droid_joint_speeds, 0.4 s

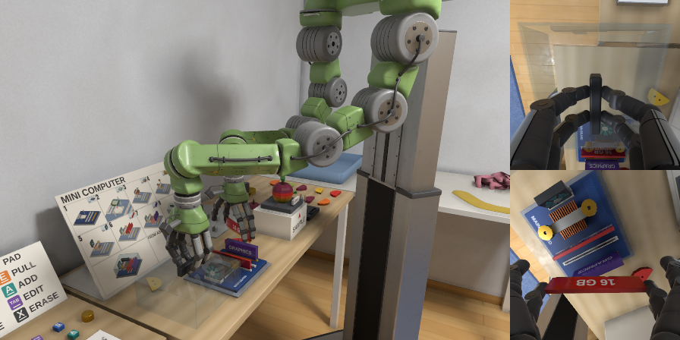R joints -23 -22 55 62 140 117 -122, 419 -55 126, 0 0 -100, 27 -96 0, 126, tips 18 -86 139, 18 86 139, -18 72 145, -18 -72 145. L joints -5 17 35 41 144 112 -80, 589 150 148, 0 0 -100, 66 -75 0, 8, tips 18 12 146, 18 -12 146, -18 -11 146, -18 13 146. Torso joints 837. Base. Camera 728 961 616, -33 -90 -28, -94 34 1

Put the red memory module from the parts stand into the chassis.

[-0.10, 0.19, -0.06, -0.35, 0.17, -0.34, -0.69, 0.00, 0.000, 0.000, 0.000, 0.000, 0.000, 0.000, 0.000, 0.000, 0.000, 0.000, 0.000, 0.000, 0.00, 0.02, -0.06, 0.05, -0.01, 0.01, -0.01, 1.00, 0.000, 0.000, 0.000, 0.000, 0.000, 0.000, 0.000, 0.000, 0.000, 0.000, 0.000, 0.000, 0.004, 0.000, 0.000, 0.000]
